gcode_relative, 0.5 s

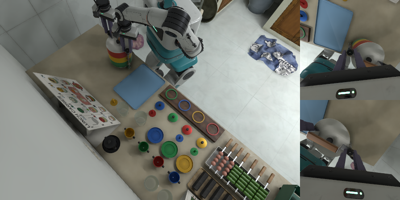R 357 -163 186, 0 0 -100, 59 -81 0, 26. L 318 10 187, 0 0 -100, 72 -70 0, 31. Base. Camera 568 676 1045, -23 -34 -91, -88 48 4

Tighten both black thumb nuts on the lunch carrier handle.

T1 G91 G1 X-0.1 Y0.0 Z-0.2 A0.0 B0.0 C1.0 S0.0
T2 G91 G1 X-0.1 Y-0.2 Z-0.3 A-0.1 B0.0 C1.1 S0.0
